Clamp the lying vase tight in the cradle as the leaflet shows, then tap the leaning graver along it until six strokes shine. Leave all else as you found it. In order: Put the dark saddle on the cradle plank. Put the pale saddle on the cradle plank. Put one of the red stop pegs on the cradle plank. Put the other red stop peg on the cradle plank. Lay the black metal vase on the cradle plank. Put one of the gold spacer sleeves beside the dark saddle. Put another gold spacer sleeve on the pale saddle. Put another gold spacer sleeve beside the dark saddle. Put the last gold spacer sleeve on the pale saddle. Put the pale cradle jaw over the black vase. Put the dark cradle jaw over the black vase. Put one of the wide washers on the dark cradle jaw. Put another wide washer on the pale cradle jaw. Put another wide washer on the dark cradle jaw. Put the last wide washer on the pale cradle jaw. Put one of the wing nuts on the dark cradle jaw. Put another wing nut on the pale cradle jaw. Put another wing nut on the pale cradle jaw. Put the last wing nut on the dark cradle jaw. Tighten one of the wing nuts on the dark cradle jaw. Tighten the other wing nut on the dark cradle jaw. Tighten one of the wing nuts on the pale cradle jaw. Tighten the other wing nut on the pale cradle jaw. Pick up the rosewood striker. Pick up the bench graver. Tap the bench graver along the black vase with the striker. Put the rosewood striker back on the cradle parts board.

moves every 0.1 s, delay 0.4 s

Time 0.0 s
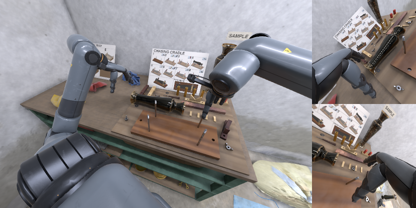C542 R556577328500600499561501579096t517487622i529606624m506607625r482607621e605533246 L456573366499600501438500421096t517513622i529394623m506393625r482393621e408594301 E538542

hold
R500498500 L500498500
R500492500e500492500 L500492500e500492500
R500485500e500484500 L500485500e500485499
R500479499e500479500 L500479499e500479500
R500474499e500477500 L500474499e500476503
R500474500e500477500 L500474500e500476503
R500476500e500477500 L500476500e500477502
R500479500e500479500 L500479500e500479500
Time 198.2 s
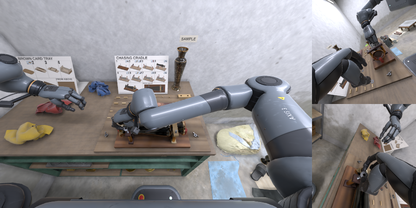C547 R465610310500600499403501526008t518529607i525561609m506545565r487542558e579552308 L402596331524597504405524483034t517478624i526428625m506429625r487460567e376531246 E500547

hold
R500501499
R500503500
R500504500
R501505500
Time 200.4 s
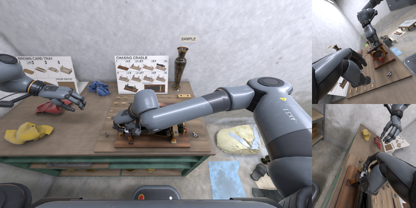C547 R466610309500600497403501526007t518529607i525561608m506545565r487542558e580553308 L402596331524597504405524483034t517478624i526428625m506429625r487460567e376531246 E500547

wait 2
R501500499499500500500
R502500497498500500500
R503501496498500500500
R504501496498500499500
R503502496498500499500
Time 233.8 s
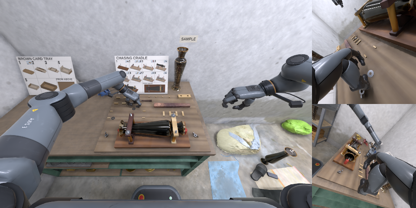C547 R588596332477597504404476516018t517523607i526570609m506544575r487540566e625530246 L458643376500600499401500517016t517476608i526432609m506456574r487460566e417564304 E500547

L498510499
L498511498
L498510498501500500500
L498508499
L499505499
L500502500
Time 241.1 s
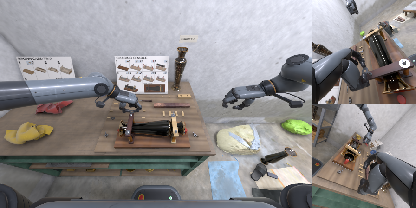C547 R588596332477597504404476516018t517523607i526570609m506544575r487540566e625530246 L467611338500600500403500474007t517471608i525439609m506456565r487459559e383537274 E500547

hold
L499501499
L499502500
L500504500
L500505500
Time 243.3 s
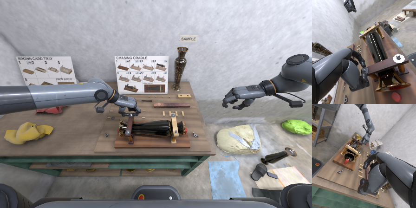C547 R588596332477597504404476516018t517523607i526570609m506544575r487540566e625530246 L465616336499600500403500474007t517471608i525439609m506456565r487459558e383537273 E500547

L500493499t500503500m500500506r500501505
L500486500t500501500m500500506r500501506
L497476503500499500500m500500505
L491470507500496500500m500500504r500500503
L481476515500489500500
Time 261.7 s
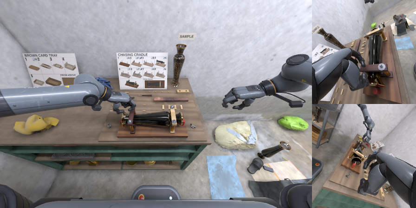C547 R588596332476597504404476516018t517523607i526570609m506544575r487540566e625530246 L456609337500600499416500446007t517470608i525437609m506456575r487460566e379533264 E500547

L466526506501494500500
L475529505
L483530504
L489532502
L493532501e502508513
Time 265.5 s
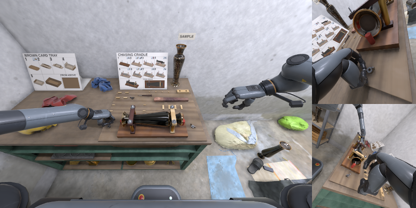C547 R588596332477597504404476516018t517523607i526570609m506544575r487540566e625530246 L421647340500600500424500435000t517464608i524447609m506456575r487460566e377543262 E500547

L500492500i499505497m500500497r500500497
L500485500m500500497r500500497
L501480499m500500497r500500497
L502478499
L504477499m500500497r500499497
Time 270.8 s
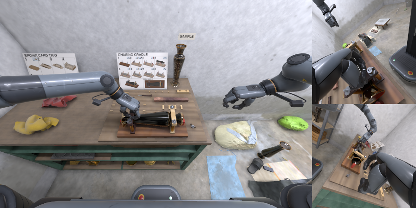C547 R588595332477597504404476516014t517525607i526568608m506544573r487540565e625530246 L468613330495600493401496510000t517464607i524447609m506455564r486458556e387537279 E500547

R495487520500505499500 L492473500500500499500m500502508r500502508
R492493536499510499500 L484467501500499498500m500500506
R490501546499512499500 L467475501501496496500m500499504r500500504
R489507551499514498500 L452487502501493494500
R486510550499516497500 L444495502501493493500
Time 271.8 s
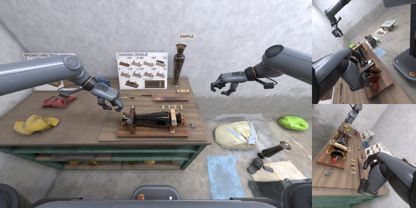C547 R582594359482598506411481542017t517523607i526569609m506544575r487540567e623538260 L445598330505600496400505501009t518471607i525436609m506456574r487460566e379532262 E500547

R487512484498525498500 L450497502502494494500
R486513480498524498500 L458498502501495494500
R485514475497524498500 L468499501501496496500
R485514472497524499500 L479499501500497498500
R486515472497525499500 L488499501500498499500
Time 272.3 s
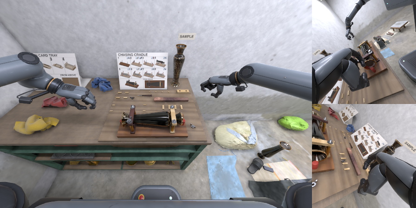C547 R574601363490599507436488576017t517523607i526569609m506544575r487540567e623536261 L416596331518598502402518489008t518471607i525436609m506456575r487460567e376530248 E500547

R487517474497525499500 L493499500
R488518478497525498500 L496500500
R489519481497524498500
R491521484497521499500
R492523486498517499500
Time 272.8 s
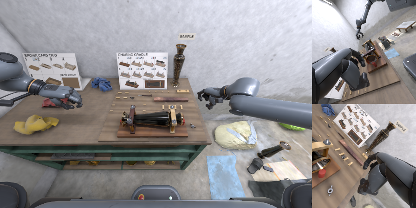C547 R567609349496600504476495597017t517523607i526569609m506544575r487540567e625535252 L403595331524597504404524483008t518471607i525436609m506456575r487460567e376530246 E500547

R493527487499509499500
R494530488e500513508
R496534490
R497532494500500500500
R498528496
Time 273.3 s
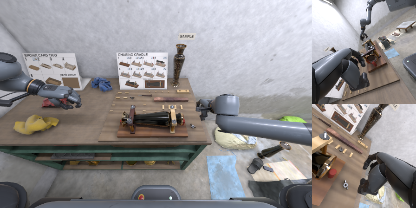C547 R562620339500600500513500599017t517523607i526569609m506544575r487540567e625542257 L402596331524597504404524483008t518471607i525436609m506456575r487460567e376530246 E500547

R500521498
R500514499
R500508500
R500504500
hold
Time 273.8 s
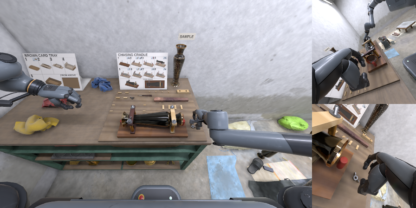C547 R560637335500600500514500599017t517523607i526569609m506544575r487540567e624551261 L402596331524597504404524483008t518471607i525436609m506456575r487460567e376530246 E500547

hold
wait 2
R500506500
R499513500
R498516500
R498514499
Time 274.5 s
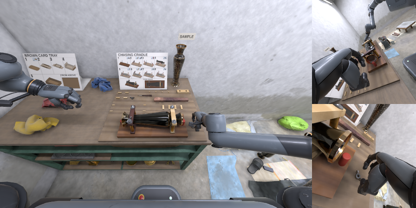C547 R560640335500600500513500599017t517523607i526569609m506544575r487540567e624554262 L402596331524597504404524483008t518471607i525436609m506456575r487460567e376530246 E500547

R498510499
R500506500
R500503500
hold
hold
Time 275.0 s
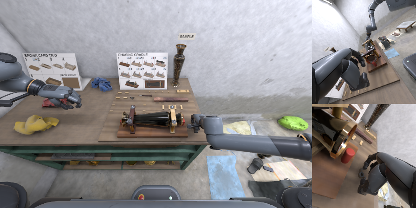C547 R559646335500600500513500599017t517523607i526569609m506544575r487540567e623558263 L402596331524597504404524483008t518471607i525436609m506456575r487460567e376530246 E500547

hold
R500501500
R500502500
R500503500
R500503500
R500502500
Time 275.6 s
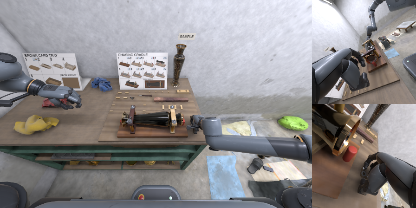C547 R559647335500600500513500599017t517523607i526569609m506544575r487540567e623559264 L402596331524597504404524483008t518471607i525436609m506456575r487460567e376530246 E500547

R500502500
R500500500
Ri500501501
Rt500500501
hold
hold
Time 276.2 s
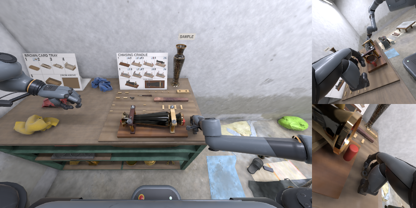C547 R559649335500600500513500599017t517523607i526569609m506544575r487540567e623560264 L402596331524597504404524483008t518471607i525436609m506456575r487460567e376530246 E500547

hold
Rt500504500i500496500
Rt500505500i499495500
hold
Ri499495500
Rt500502500i499495500
Ri500495500
Rt500502500i500495500
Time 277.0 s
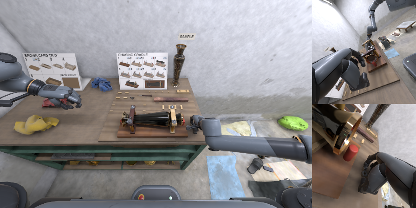C547 R559648335500600500513500599013t517526608i526566609m506544575r487540567e623560264 L402596331524597504404524483008t518471607i525436609m506456575r487460567e376530246 E500547

Rt500499500i500499500
Rt500501499i500498498m500500499r500500499
Rt501504498i500496497m500500497r500500497
Rt501506498i500495497
Rm500500497r500500497
Rt501505499i500494498m500500497r500500497
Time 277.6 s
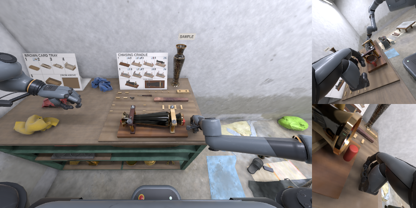C547 R559648335500600500513500599006t517529608i525559609m506544575r487540567e623560264 L402596331524597504404524483008t518471607i525436609m506456575r487460567e376530246 E500547

Rm500500497r500500497
R500497500t501506499m500500497r500500497
R500491500t501506498m500500497r500500497
R500484500
R500480499m500500497r500501497
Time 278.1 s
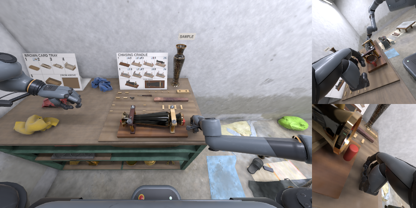C547 R559649335500600500513500599005t517530607i525559608m506544571r487540563e623560264 L402596331524597504404524483008t518471607i525436609m506456575r487460567e376530246 E500547

R500478500
R500477500
R499477501m500501498r500501499
R498478502
R498478503
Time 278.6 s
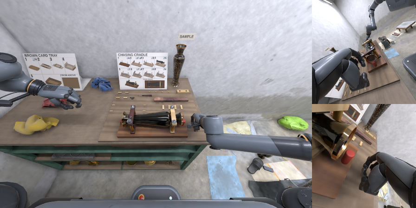C547 R559643335500600500514500599005t517530607i525559609m506544567r487541559e624556263 L402596331524597504404524483008t518471607i525436609m506456575r487460567e376530246 E500547

R497479505
R496480507500499500500
R494482508500496500500
R493484509500491500500
R492485512500484500500
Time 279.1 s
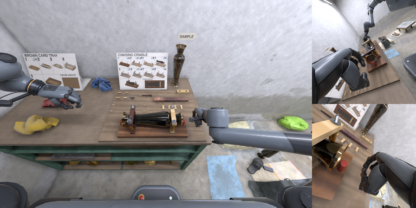C547 R559631335500600500513500599005t517530607i525559609m506545564r487542557e625550261 L402596331524597504404524483008t518471607i525436609m506456575r487460567e376530246 E500547

R490484515500478500500
R488485518499475500500
R486487521499474500500e495491512
R484488523500473500500
R484489522501473500500
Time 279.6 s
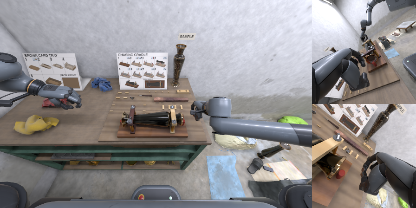C547 R555621340500600500500500600005t517530607i525559609m506545564r487542557e624546261 L402596331524597504404524483008t518471607i525436609m506456575r487460567e376530246 E500547

R484490517500473500500
R484491512500473500500
R484491507500473500500
R483490502500473500500
R482490494500473500500
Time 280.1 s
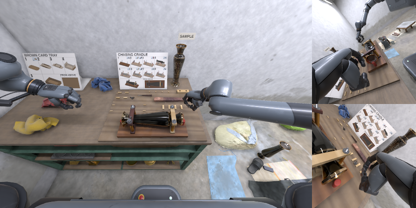C547 R548615351500600500453501588005t517530607i525559609m506545564r487542557e621542268 L402596331524597504404524483008t518471607i525436609m506456575r487460567e376530246 E500547

R482491486500474500500
R482490479500474500500
R482490472500473500500
R482490468500473500500e497497504
R483491465499473500500e497497504
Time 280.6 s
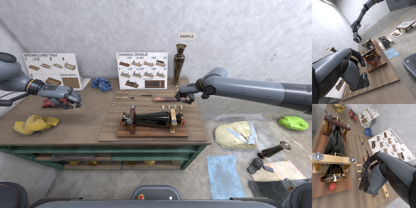C547 R539610354500600500419500559005t517530607i525559609m506545564r487542557e617541276 L402595331524597504404524483008t518471607i525436609m506456575r487460567e376530246 E500547

R483491465499473500500e497500505
R484494466499473500500e495502508
R486499471499475499500
R489505477500480499500
R493512485499489500500
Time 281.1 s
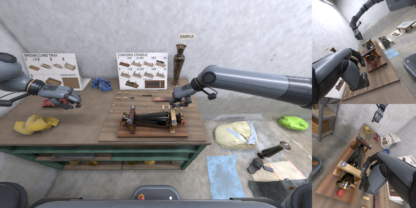C547 R529604339500600500400500509005t517530607i525559609m506545564r487542557e615540278 L402596331524597504404524483008t518471607i525436609m506456575r487460567e376530246 E500547

R497516492499496500500
R499513496
R500508499
R500504500
R500501500
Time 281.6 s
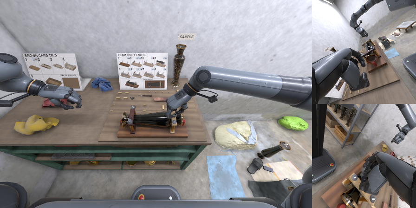C547 R522605326500600500404500471005t517530607i525559609m506545564r487542557e613543282 L402596331524597504404524483008t518471607i525436609m506456575r487460567e376530246 E500547

hold
hold
hold
R501500500500500501500
R502501499500500504500
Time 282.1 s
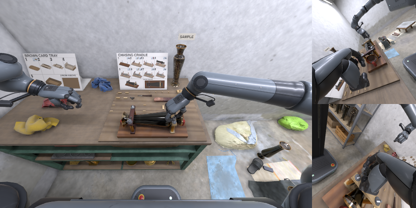C547 R522609325500600499405500470005t517530607i525559609m506545564r487542557e613544283 L402596331524597504404524483008t518471607i525436609m506456575r487460567e376530246 E500547

R503502499500501506500t501505499i499493497r500501500
R503503499500500505500
R501503499
R500504500500500501500
R500505500
R500505500
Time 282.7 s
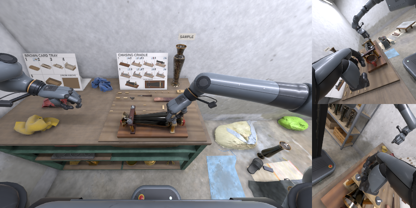C547 R522610325494600500405494471005t517530607i525558609m506545564r486543557e614545281 L402596331524597504404524483008t518471607i525436609m506456575r487460567e376530246 E500547

R500505500
R500506500
R500505499
hold
hold
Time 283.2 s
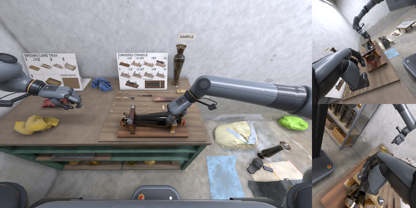C547 R522612324493600500405493470005t517530608i525558609m506545564r486543557e615546280 L402596331524597504404524483008t518471607i525436609m506456575r487460567e376530246 E500547

Ri500494496
R500499500t501502499i500497498
Rt500499500i500501500
R500498500t500499500
Rt500498500i500502500
R500497500t500498500i500502500
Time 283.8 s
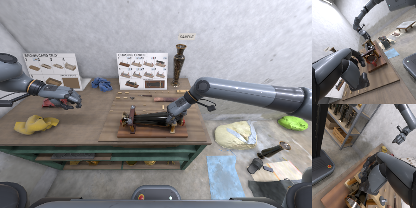C547 R522614324493600500405493470005t517530608i525558609m506545564r486543557e615547281 L402596331524597504404524483008t518471607i525436609m506456575r487460567e376530246 E500547

R500491500
R500484501m500500501
R501474506t500502500i500502500m500499505r500498504e499488500
R503468515500502499500m500500506r500497507e497486502
R505478531500504499500t501503500m500500506e492494510
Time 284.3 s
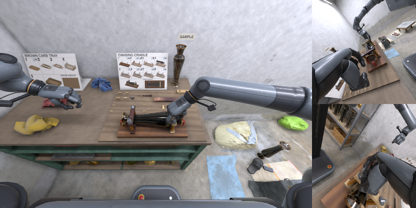C547 R522613324493600500405493470009t517527608i525560609m506545564r486543557e615547280 L402596331524597504404524483008t518471607i525436609m506456575r487460567e376530246 E500547

R506494545499505498500m500500506r500499506e485505521
R507503553499505498500e481508525
R508506555500506498500m500500503
R508509553501506498500m500500502
R507511551501506497500r500500501
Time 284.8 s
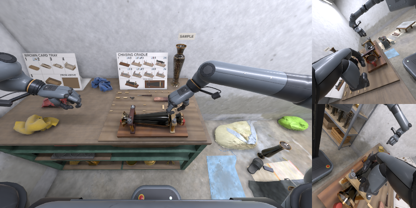C547 R524601332493600500404494473008t517529608i525563610m506544570r487540563e613542282 L402595331524597504404524483008t518471607i525436609m506456575r487460567e376530246 E500547

R507518547501507497500
R506525542501507497500e475510519
R505529533
R504530524501502499500
R503533516
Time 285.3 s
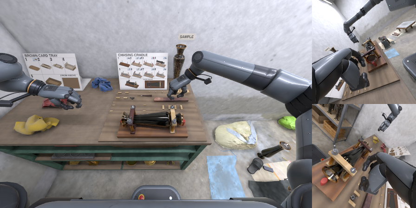C547 R527605360497600499401497483007t517530608i525563610m506544575r487540566e601548295 L402596331523597504404524483008t518471607i525436609m506456575r487460567e376530246 E500547

R502533512
R501535507
R501534504e489514504
R500528502
R500520501
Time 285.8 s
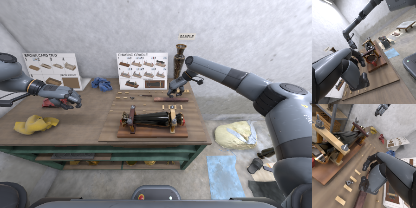C547 R530620376500600499401500490007t517530608i525563610m506544575r487540567e589556303 L402596331524597504404524483008t518471607i525436609m506456575r487460567e376530246 E500547

R500513499
R500508499
R500504500
hold
hold
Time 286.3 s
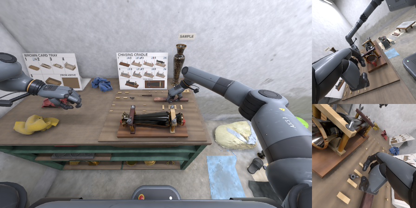C547 R530635378500600500401500490007t517530608i525563610m506544575r487540567e583563305 L402596331524597504404524483008t518471607i525436609m506456575r487460567e376530246 E500547

hold
hold
R500506500
R499513500
R499516499
R499514500
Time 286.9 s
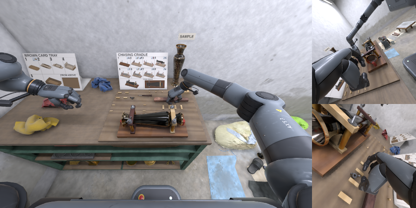C547 R530638378500600500401500490007t517530608i525563610m506544575r487540567e583564305 L402596331524597504404524483008t518471607i525436609m506456575r487460567e376530246 E500547

R499510500
R500506500
hold
R500501500
hold
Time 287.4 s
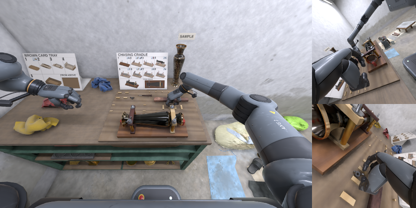C547 R530643378500600500401500490007t517530608i525563610m506544575r487540567e581567305 L402596331524597504404524483008t518471607i525436609m506456575r487460567e376530246 E500547

hold
Rt500502500i500496500
Rt500504500i500494500
hold
Rt500503499i500494499
Rt500503500i500494500
Ri500494500
